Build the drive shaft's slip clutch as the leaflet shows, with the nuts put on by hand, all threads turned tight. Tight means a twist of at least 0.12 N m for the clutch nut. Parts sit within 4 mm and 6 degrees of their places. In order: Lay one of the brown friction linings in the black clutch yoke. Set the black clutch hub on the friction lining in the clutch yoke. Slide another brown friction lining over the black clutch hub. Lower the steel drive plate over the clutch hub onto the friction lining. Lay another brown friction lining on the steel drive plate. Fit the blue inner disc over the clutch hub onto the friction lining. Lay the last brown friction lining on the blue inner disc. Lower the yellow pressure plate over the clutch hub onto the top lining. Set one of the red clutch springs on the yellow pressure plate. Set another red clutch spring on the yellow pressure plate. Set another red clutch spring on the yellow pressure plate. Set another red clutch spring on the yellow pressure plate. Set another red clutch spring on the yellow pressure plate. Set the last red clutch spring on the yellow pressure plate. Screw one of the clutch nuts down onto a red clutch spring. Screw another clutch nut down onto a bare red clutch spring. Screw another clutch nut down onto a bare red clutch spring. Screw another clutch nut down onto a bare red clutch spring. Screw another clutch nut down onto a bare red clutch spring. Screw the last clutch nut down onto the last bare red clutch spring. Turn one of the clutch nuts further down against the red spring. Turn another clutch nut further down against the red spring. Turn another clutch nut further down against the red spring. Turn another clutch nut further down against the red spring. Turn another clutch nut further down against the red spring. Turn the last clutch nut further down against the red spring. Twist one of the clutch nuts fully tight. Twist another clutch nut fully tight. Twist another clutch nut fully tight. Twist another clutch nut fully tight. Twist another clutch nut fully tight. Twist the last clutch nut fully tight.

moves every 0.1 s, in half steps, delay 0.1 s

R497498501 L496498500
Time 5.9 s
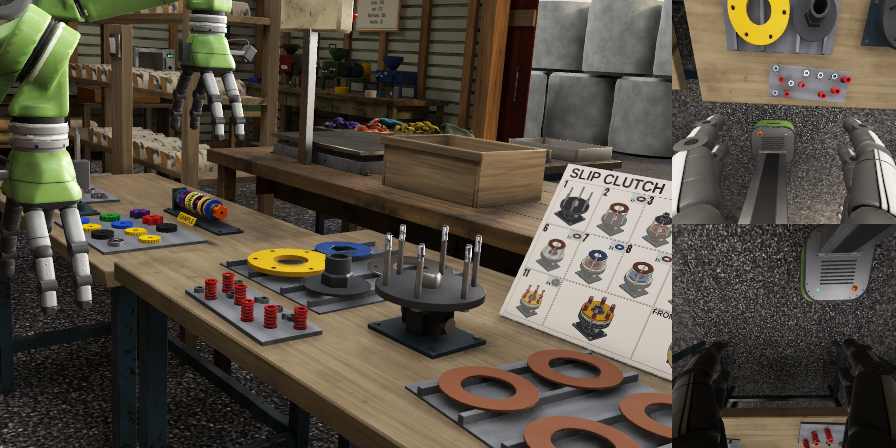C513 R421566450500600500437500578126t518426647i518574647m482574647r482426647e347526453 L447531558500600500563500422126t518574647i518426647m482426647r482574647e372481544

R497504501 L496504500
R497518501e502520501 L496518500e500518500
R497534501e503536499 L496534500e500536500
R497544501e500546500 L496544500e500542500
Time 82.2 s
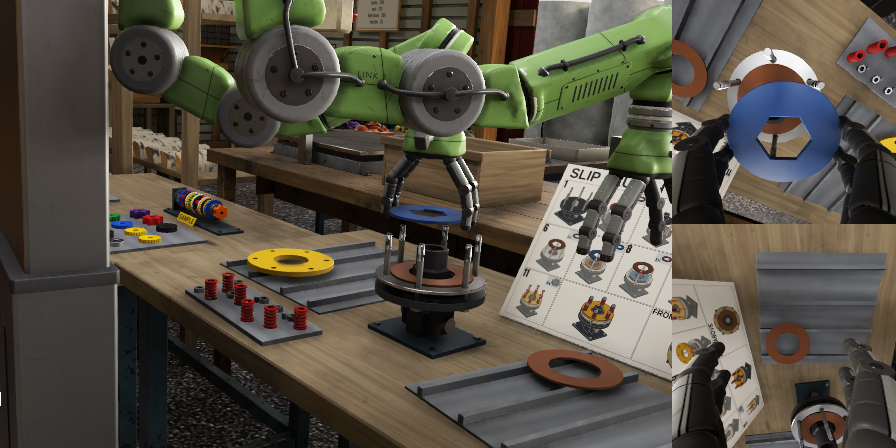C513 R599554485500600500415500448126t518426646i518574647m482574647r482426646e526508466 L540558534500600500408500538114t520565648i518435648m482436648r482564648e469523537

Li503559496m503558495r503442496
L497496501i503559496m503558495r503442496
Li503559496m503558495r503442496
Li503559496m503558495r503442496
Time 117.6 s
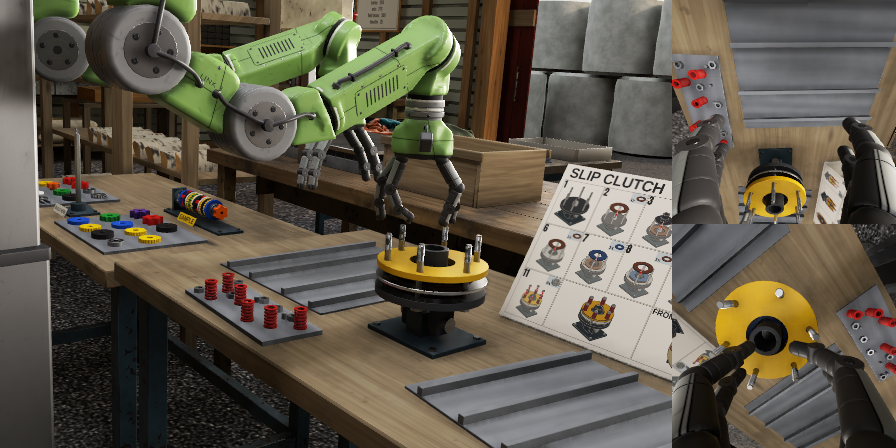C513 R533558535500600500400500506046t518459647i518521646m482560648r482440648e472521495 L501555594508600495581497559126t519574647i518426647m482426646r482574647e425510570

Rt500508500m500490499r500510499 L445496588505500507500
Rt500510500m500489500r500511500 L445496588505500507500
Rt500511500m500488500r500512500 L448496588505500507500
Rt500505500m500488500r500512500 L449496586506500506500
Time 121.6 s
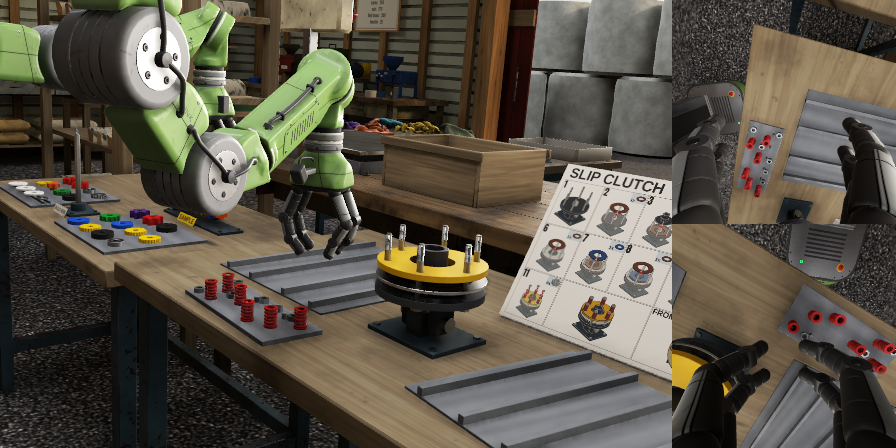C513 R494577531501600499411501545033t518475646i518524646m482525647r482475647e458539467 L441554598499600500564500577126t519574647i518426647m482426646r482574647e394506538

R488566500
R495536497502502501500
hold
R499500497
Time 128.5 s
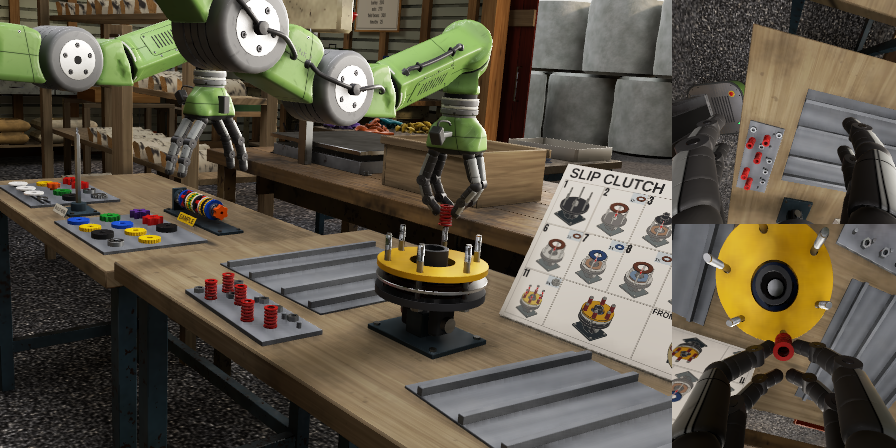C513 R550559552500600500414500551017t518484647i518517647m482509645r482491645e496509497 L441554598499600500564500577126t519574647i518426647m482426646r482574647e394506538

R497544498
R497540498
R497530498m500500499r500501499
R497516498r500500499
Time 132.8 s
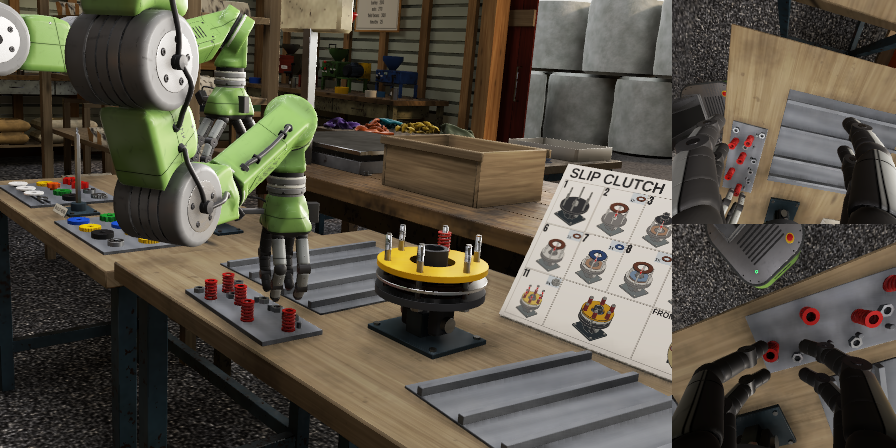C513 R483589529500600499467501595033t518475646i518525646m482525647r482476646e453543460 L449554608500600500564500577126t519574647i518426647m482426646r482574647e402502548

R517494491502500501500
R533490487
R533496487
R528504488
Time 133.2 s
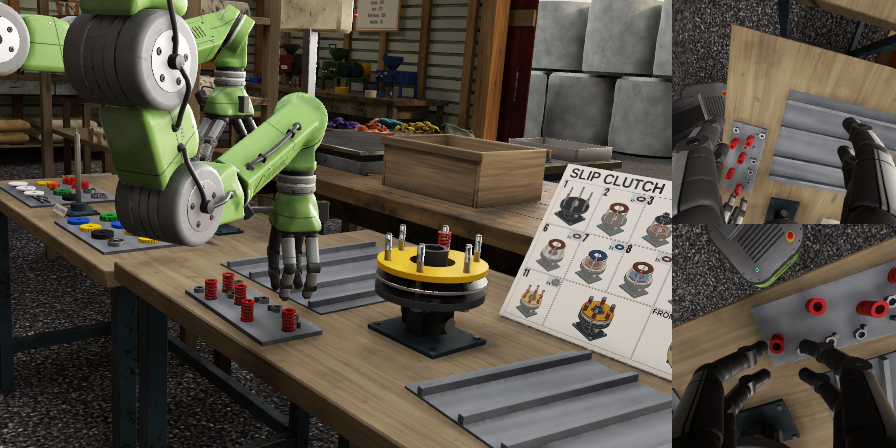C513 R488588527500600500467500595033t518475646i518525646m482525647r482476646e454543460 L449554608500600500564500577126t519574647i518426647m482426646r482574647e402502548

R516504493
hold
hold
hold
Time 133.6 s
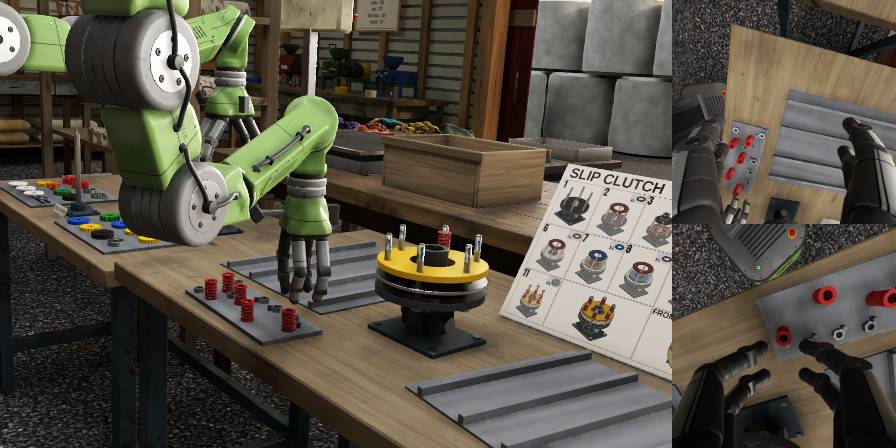C513 R490589527500600500467500595033t518475646i518525646m482525647r482476646e455543460 L449554608500600500564500577126t519574647i518426647m482426646r482574647e402502548

R502522497
R506542497501498498500
R505544499
R501534498
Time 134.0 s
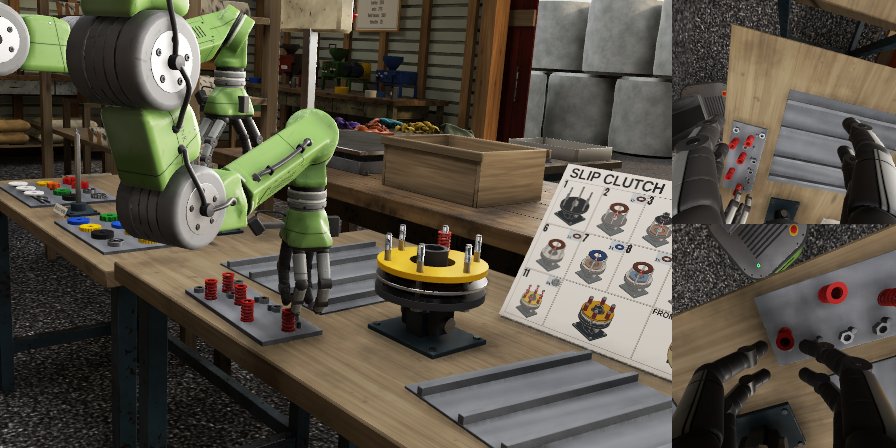C513 R491596527500600500467500594033t518475646i518525646m482525647r482476646e454544459 L449554608500600500564500577126t519574647i518426647m482426646r482574647e402502548

R499520497
hold
hold
hold
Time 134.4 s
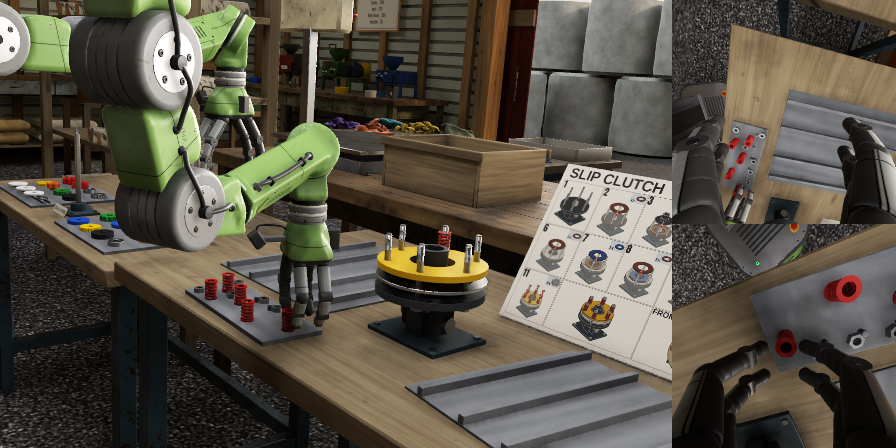C513 R491598526500600500467500594033t518475646i518525646m482525647r482476646e454544459 L449554608500600500564500577126t519574647i518426647m482426646r482574647e402502548

Rt500505500i500495500m500495500r500504500
R498498499
Rt500505500m500495500
Rt500505500i500495500m500495500r500504500
Rt500504500i500496500m500495500
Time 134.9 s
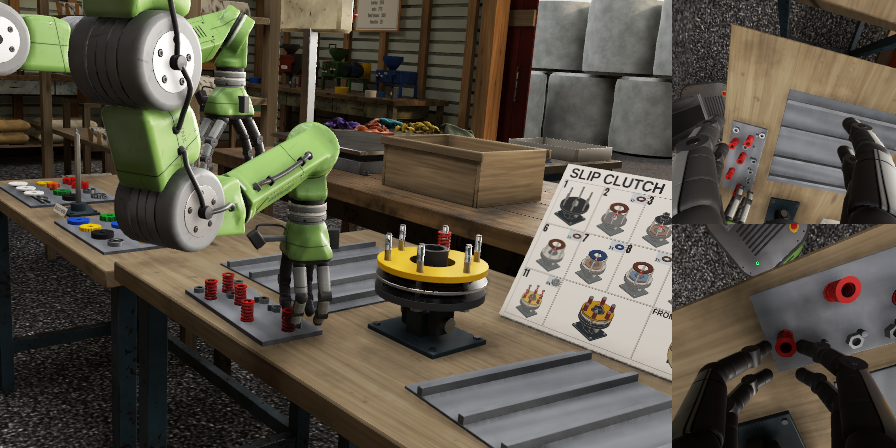C513 R491598527501600500467500594024t518480646i518520646m482520647r482479646e454544459 L449554608500600500564500577126t519574647i518426647m482426646r482574647e402502548

Rr500504501
Rt500502499i500497499m500497499r500502499
Rt500507497i500489496m500490496r500509497
Ri500490496
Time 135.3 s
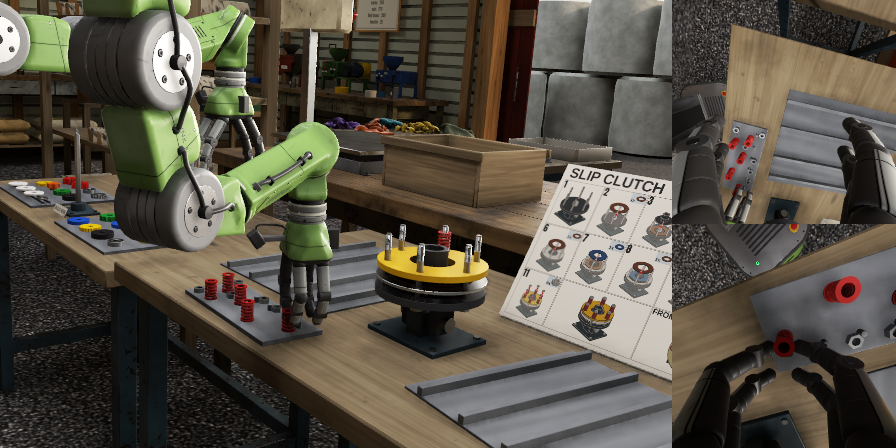C513 R491598527501600500467500594018t518484646i518518646m482516646r482483646e454544459 L449554608500600500564500577126t519574647i518426647m482426646r482574647e402502548

Rt500505498i500492497m500494498r500506498
Rt500505499m500498500
Ri500493498
hold
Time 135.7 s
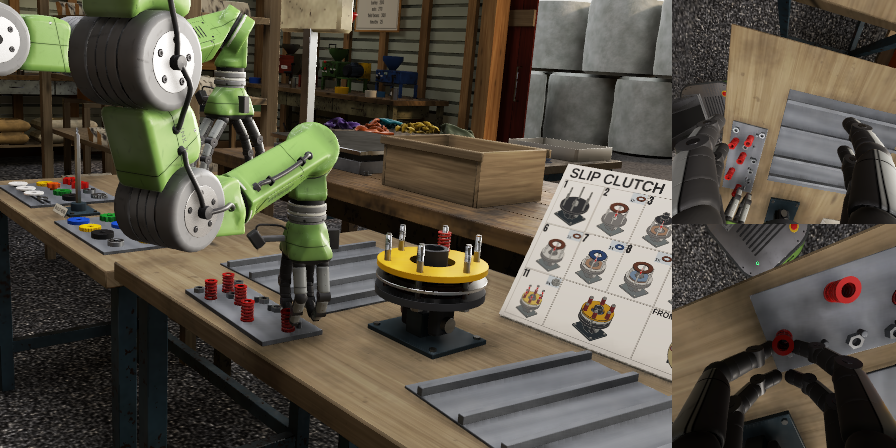C513 R491598526500600500467500594014t518485646i518515645m482508644r482490643e454544459 L449554608500600500564500577126t519574647i518426647m482426646r482574647e402502548

hold
Rt500504499i500495499m500502501r500498501
R498486499i500494499m500501501r500499501
R498460499t500505498i500493498
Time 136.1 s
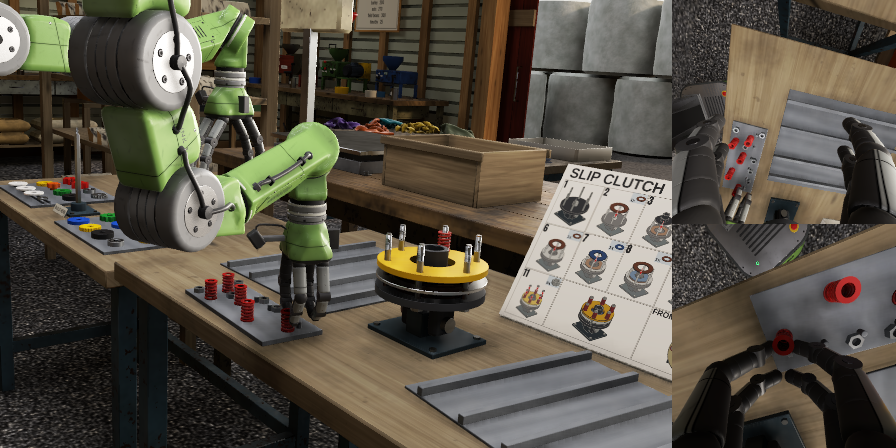C513 R491598526500600500467500594015t518485646i518516646m482509644r482489644e454544459 L449554608500600500564500577126t519574647i518426647m482426646r482574647e402502548

R506434501t500506498i500491497m500498499r500502500
R515414506t500507498m500497499r500503499
R525404512i500489496m500496498r500504498
R533404514t500508497i500488495m500496498r500504498
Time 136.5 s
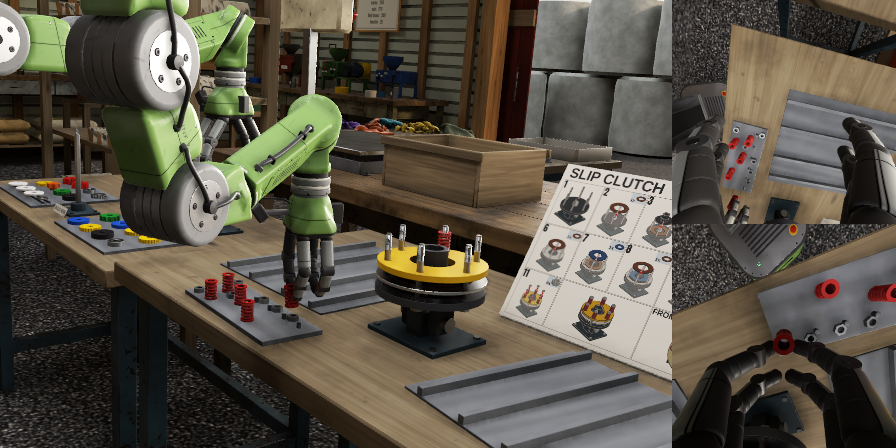C513 R494583527501600501466499594014t518486646i518516646m482507644r482491644e457541464 L449554608500600500564500577126t519574647i518426647m482426646r482574647e402502548

R538404517t500509496i500486495m500496498r500504498
R540408518m500496498r500504499
R550416521
R564430529500500500500
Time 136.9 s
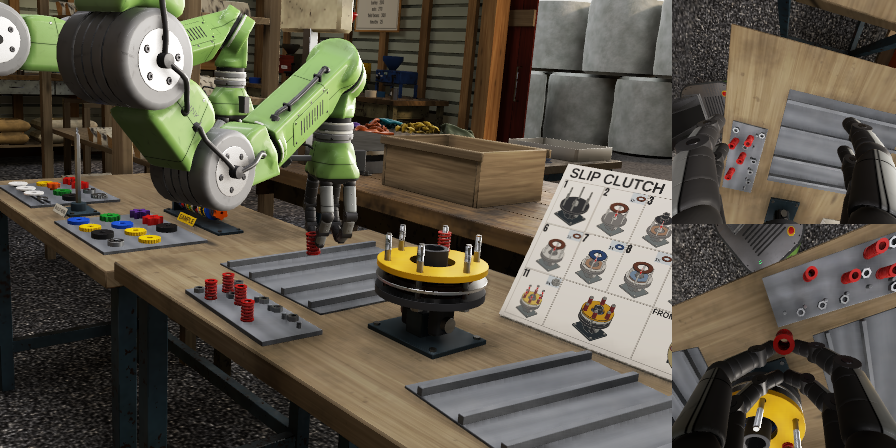C513 R502563532500600500467500594013t518486646i518515646m482506643r482492643e464527472 L449554608500600500564500577126t519574647i518426647m482426646r482574647e402502548

R579450536
R587474541500500500500
R591492543
R594496542
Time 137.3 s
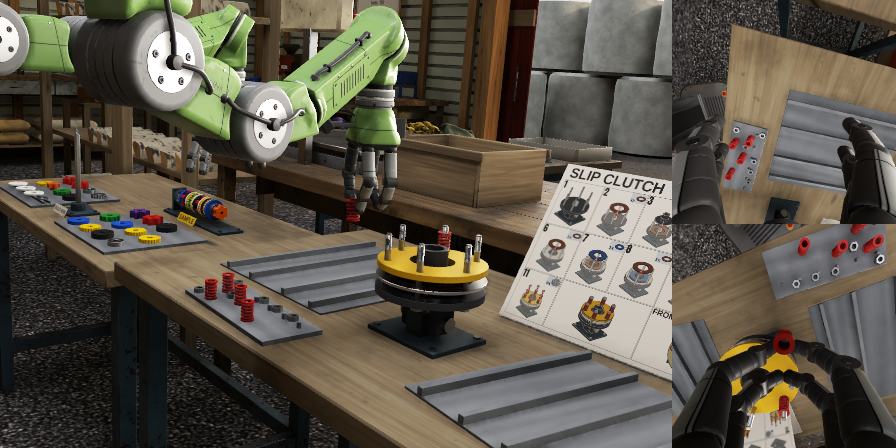C513 R520555540499600499467500594013t518486646i518515646m482506643r482493643e477519485 L449554608500600500564500577126t519574647i518426647m482426646r482574647e401502548

R581496535
R563496527
R541496517
R517496507
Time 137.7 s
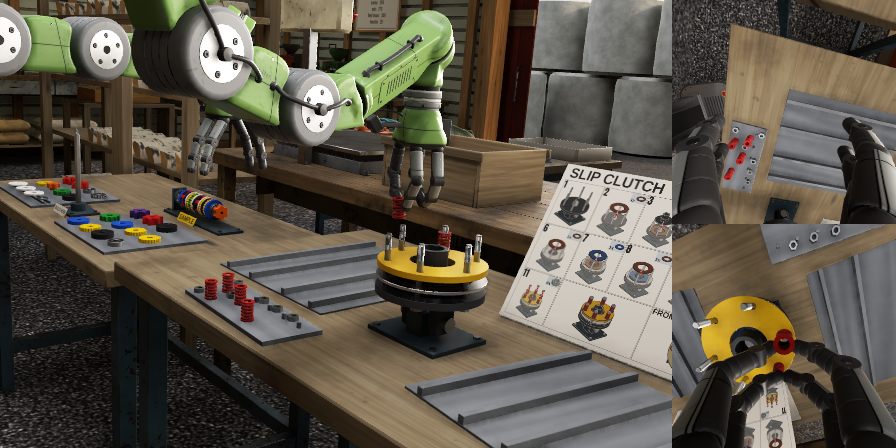C513 R536555548499600499467500594013t518486646i518515646m482506643r482493643e488514493 L449554608500600500564500577126t519574647i518426647m482426646r482574647e401502548

hold
hold
hold
hold
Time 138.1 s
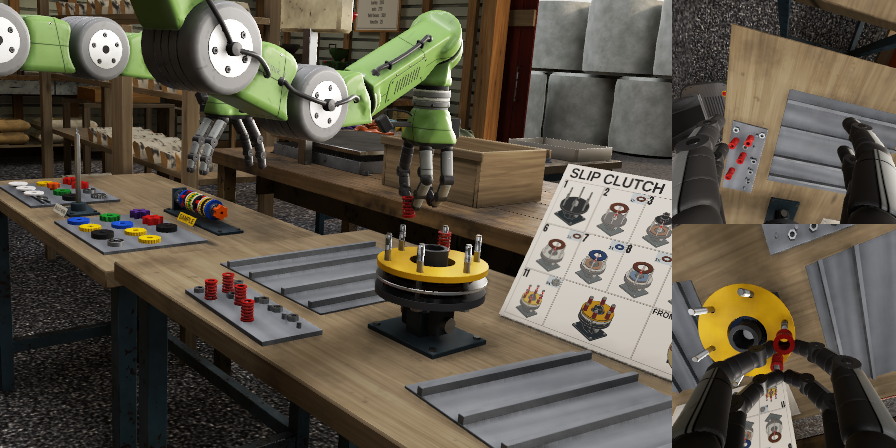C513 R537555548500600500467500594013t518486646i518515646m482506643r482493643e488514493 L449554608500600500564500577126t519574647i518426647m482426646r482574647e401502548

hold
hold
R495502497498500503500
R492504498496500507500
R492506498498500508500
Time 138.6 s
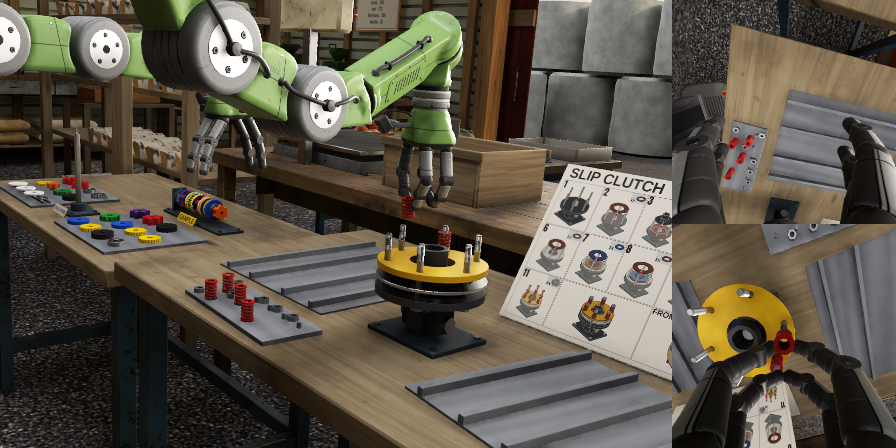C513 R537555548498600499467500594013t518486646i518515646m482506643r482493643e488514493 L449554608500600500564500577126t519574647i518426647m482426646r482574647e401502548

R493508496498500508500
R493506496496500507500
R495502497497500505500
R497504498
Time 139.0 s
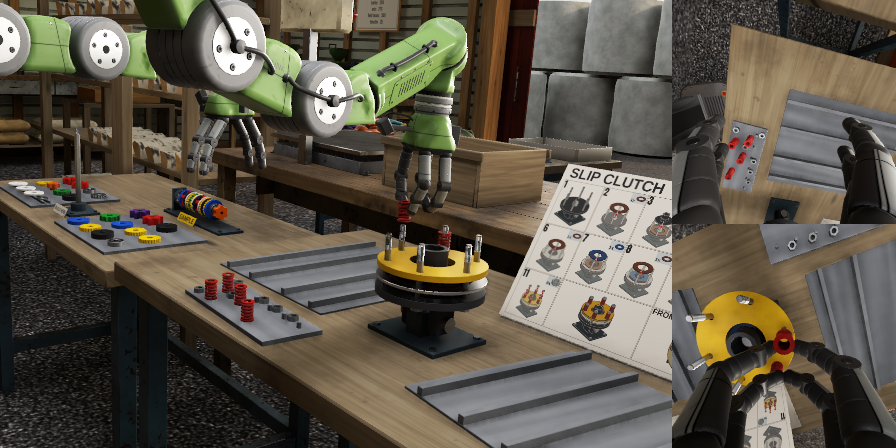C513 R536557548493600496467501594013t518486646i518515646m482506643r482493643e490512494 L449554608500600500564500577126t519574647i518426647m482426646r482574647e401502548

R497506498
R497508498
R497512498
R498518499
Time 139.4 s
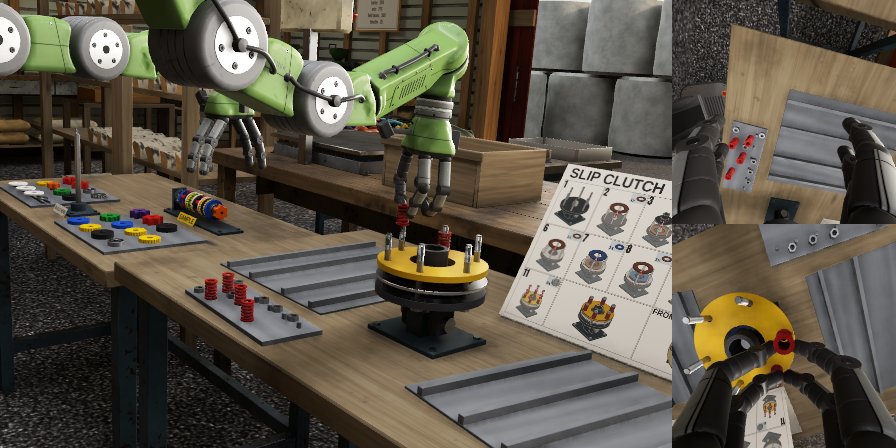C513 R536559548492600496467501594013t518486646i518515646m482506643r482493643e489514494 L449554608500600500564500577126t519574647i518426647m482426646r482574647e401502548

R498524499
R497530498
R498534496
R498530496
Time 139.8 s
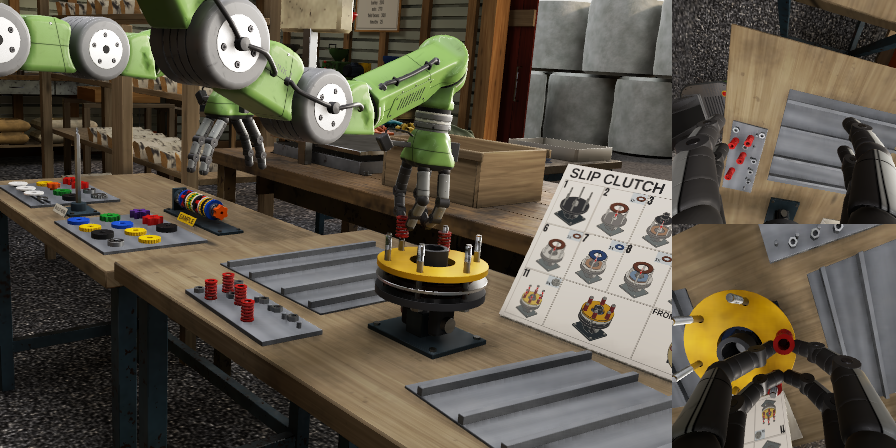C513 R536566548492600496466501594013t518486646i518515646m482506643r482493643e489516494 L449554608500600500564500577126t519574647i518426647m482426646r482574647e401502548

R497520498
R497508498
hold
R497500498
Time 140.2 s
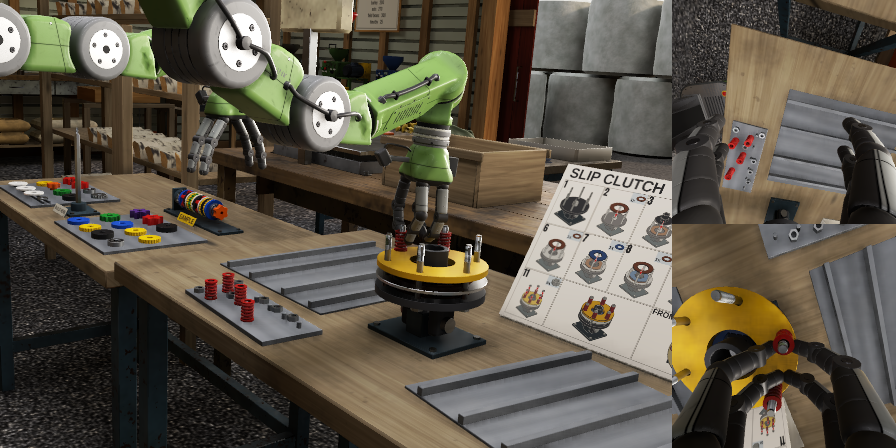C513 R536569548492600496467501594013t518486646i518515646m482506643r482493643e489517493 L449554608500600500564500577126t519574647i518426647m482426646r482574647e401502548

hold
Rt500507498i500490496m500497499r500503499 L501498503
Rt500502499i500496499m500499500r500501500 L512498516
R498498499t500499500i500501500m500501500r500499500 L524498530
R498496499t500499500i500501500m500501500 L530498536
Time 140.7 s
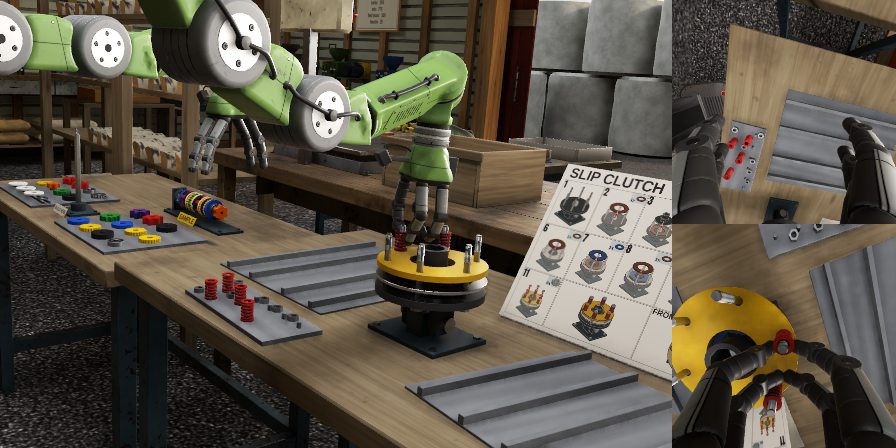C513 R536569548492600496467501594014t518485646i518515646m482506643r482492643e489517493 L451554611500600500564500577126t519574647i518426647m482426646r482574647e404499551

R498490499t500498500i500502500m500502500r500498500 L528498532
R497466498t500498500i500502500m500503500r500497500 L517496519
R491442495t500494500i500506500m500508501r500492501
R463438488t500492500i500508500m500514502r500488502
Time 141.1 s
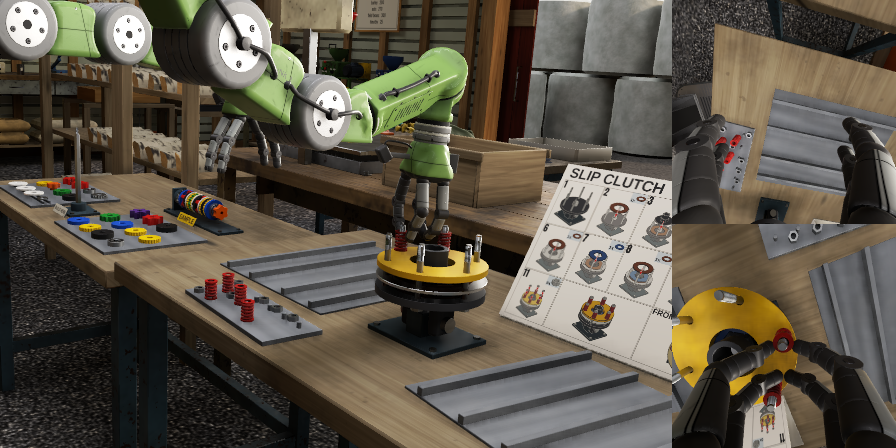C513 R536565548492600496467501594019t518483646i518518647m482509643r482490643e489516493 L457554617499600499564501577126t519574647i518426647m482426646r482574647e408495556

R431448484501500498500m500513503r500488503
R405472481502500497500m500510502r500491502 L495498497
R395494479m500506501
R393516478499500497500r500497501
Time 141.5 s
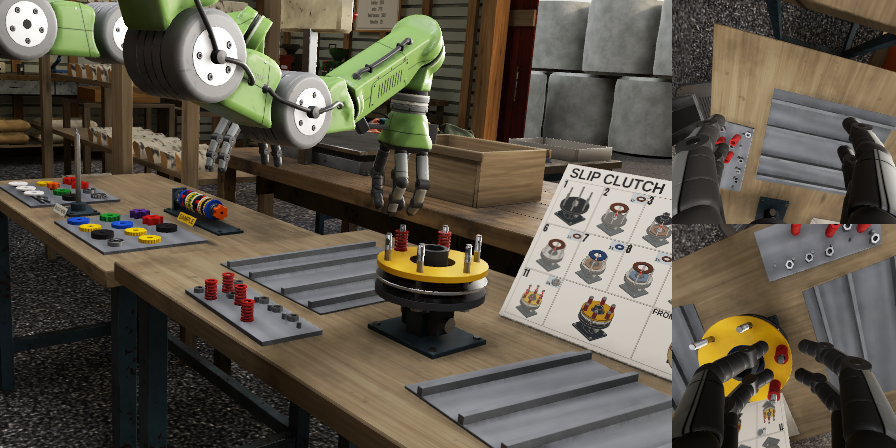C513 R521556545494600498467500594034t518475646i518525647m482522646r482478646e477519486 L456553616500600500564500577126t519574647i518426647m482426646r482574647e408495556

R396530477499500497500
R402546479501500498500
R408560480501500498500
R414570481
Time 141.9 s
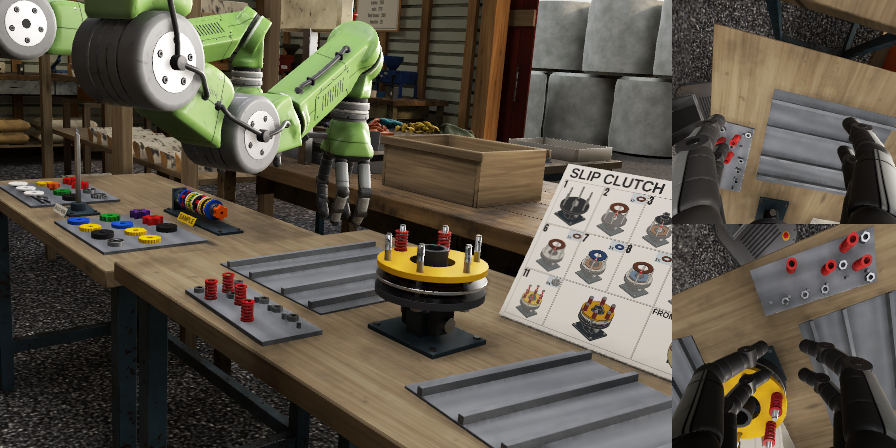C513 R499564540497600499467500594034t518475646i518525647m482524646r482475647e463529476 L456554617500600500564500577126t519574647i518426647m482426646r482574647e408495556

R418572483501500498500
R418572483501500498500
R422572483501500498500
R439562486501500498500
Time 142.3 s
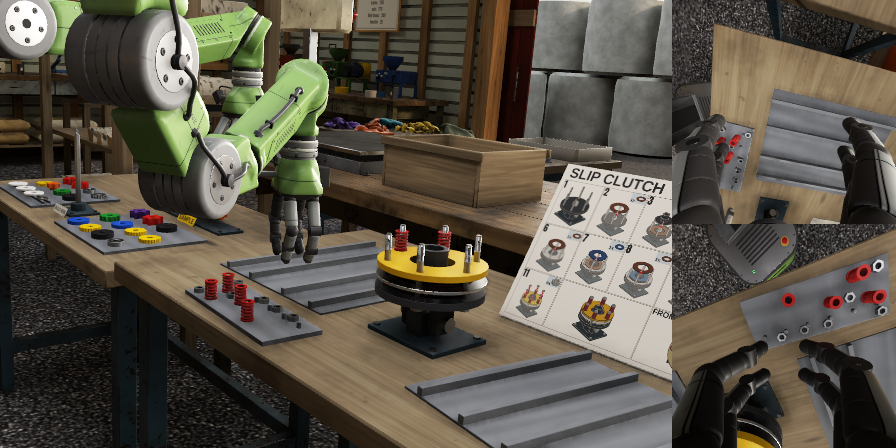C513 R481580536499600499467500594034t518475646i518525647m482524646r482475647e455540466 L456554617500600500564500577126t519574647i518426647m482426646r482574647e408495556

R459548491
R479528493
hold
hold
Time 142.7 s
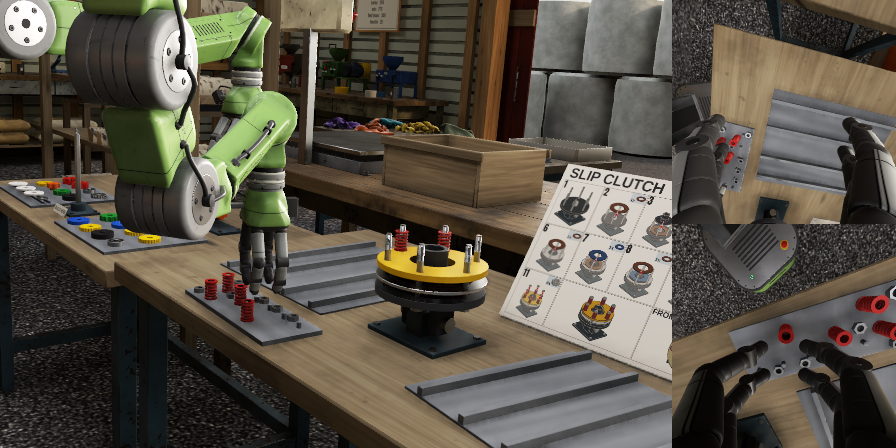C513 R474589535500600500467500594034t518475646i518525647m482524646r482475647e452542462 L456553617500600500564500577126t519574647i518426647m482426646r482574647e408495556

hold
R491506500
R484512500501502498500
R488508500
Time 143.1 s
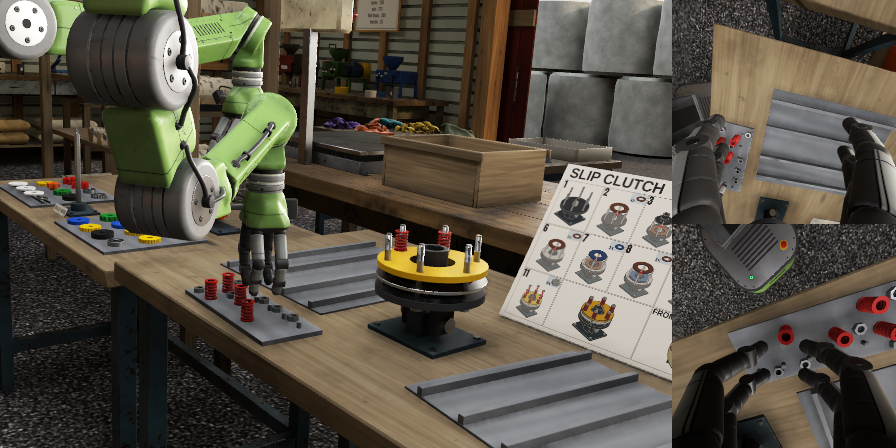C513 R473590535500600500467500594034t518475646i518525647m482524646r482475647e452542462 L456554617500600500564500577126t519574647i518426647m482426646r482574647e408495556

R496502500
hold
hold
hold
R503492499
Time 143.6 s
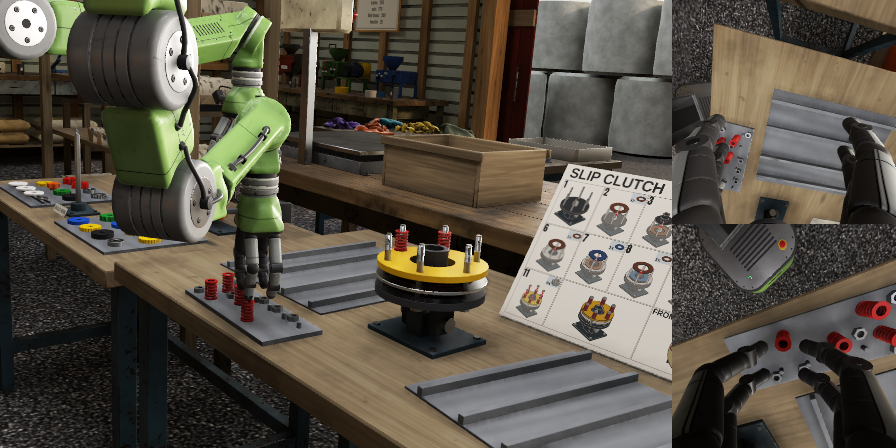C513 R472591535500600500468500595034t518475646i518525647m482524646r482475647e452542461 L456554617500600500564500577126t519574647i518426647m482426646r482574647e408495556

R506486501501498503500
R504488500
R501496498500500500500
hold
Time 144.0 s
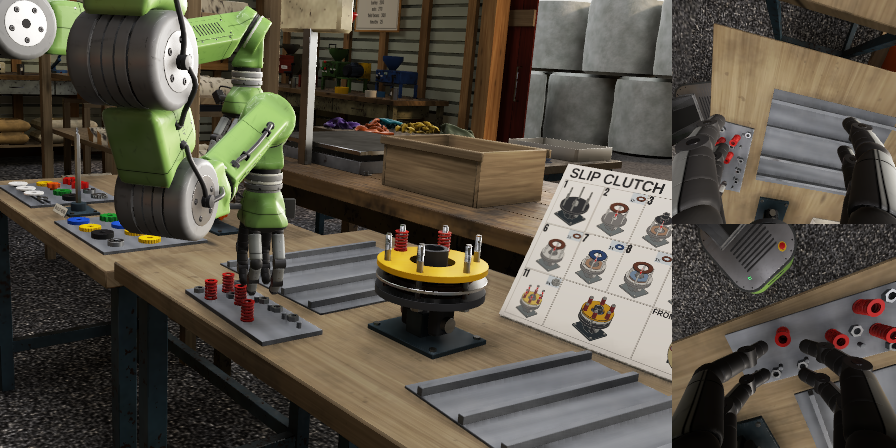C513 R473589535499600500467500594034t518475646i518525647m482524646r482475647e452542462 L456554617500600500564500577126t519574647i518426647m482426646r482574647e408495556

hold
hold
R498518499
R501538498
R499542497
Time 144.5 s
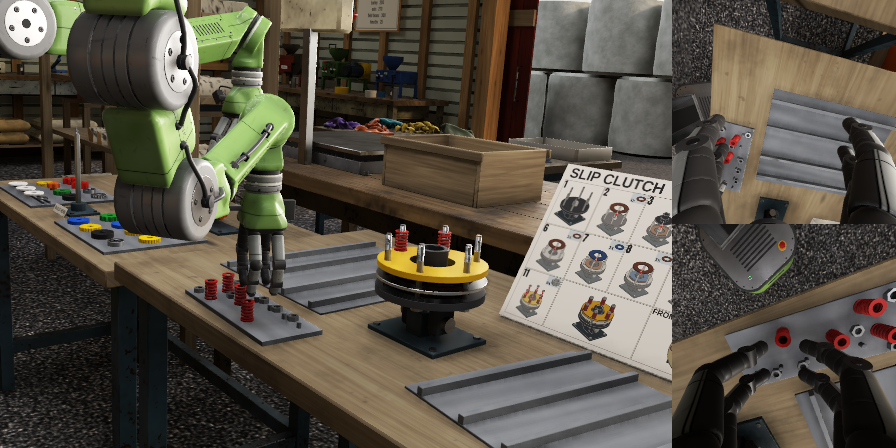C513 R473592535499600500467500594034t518475646i518525647m482524646r482475647e452543462 L456553617500600500564500577126t519574647i518426647m482426646r482574647e408495556

R499534497501500498500
R499518497
hold
hold
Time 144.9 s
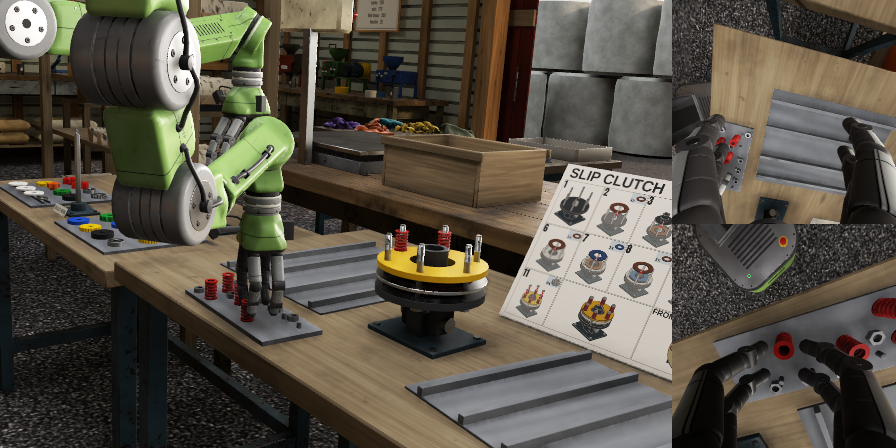C513 R473598535500600500467500594034t518475646i518525647m482524646r482475647e452543461 L456554617500600500564500577126t519574647i518426647m482426646r482574647e408495556

Rt500503500i500497500m500498501r500504500
Rt500505500i500495500m500496501r500506500
Rm500496500
Rt500505500i500495500m500494500r500506500
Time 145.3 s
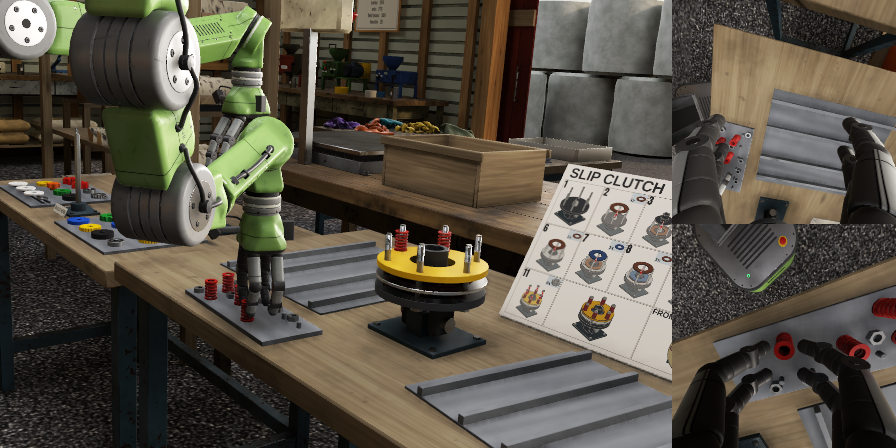C513 R473598535500600500467500594026t518479646i518521647m482522647r482480647e452543461 L456554617500600500564500577126t519574647i518426647m482426646r482574647e408495556

Rt500505500i500495500m500494500
Rt500503499i500494498m500494498r500506498
Rt500512495i500481493m500481493r500519492
Rt500502499i500497499m500497499r500503499
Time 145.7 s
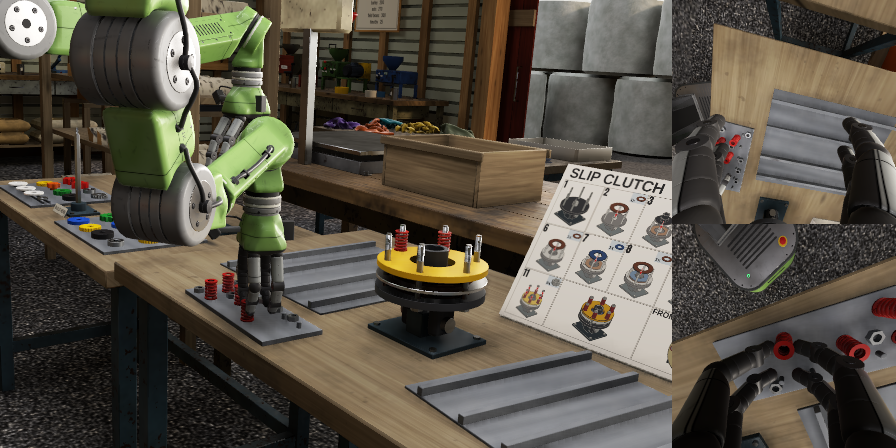C513 R473598535500600500467500594016t518483646i518516646m482513645r482488645e452543461 L456554617500600500564500577126t519574647i518426647m482426646r482574647e408495556

Rt500507498i500492498m500493498r500507498
Rt500512496i500485495m500492497r500508497
Ri500484494m500490496
Rt500510497i500485495m500494498r500506498
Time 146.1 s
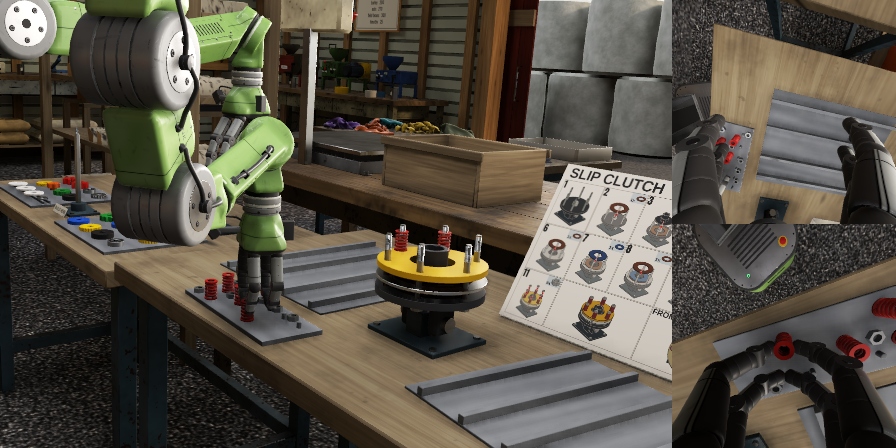C513 R473598535500600500467500594015t518485646i518516646m482507643r482494643e452543461 L456554617500600500564500577126t519574647i518426647m482426646r482574647e408495556

Rt500506498i500489496m500498499r500502499
Rt500505499i500492498m500501501r500499501
Rt500504499i500494498m500503501r500497501
R498494499m500502501r500498501
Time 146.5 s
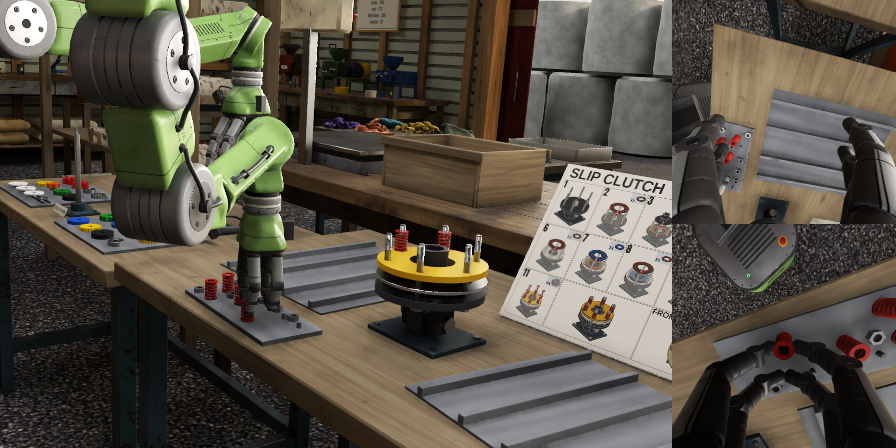C513 R473598535500600500467500594016t518484647i518516647m482508644r482493644e452543461 L456554617500600500564500577126t519574647i518426647m482426646r482574647e408495556

R500472500t500508497i500489496m500496498r500504498
R505448499t500509496i500487495m500494497r500506497
R524428498t500510496i500486495m500493497r500507497
R544420500
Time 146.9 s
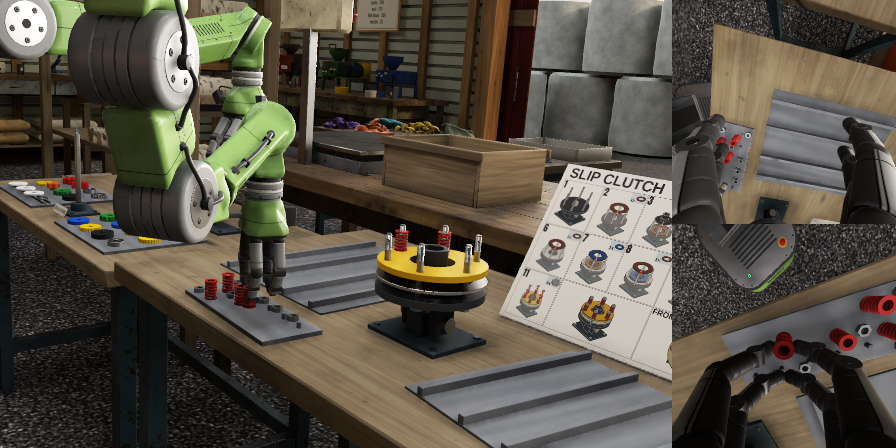C513 R476588535500600501467499594015t518485646i518516646m482507643r482494643e453542463 L456554617500600500564500577126t519574647i518426647m482426646r482574647e408495556

R560420500
R570424498
R573426500
R575428501
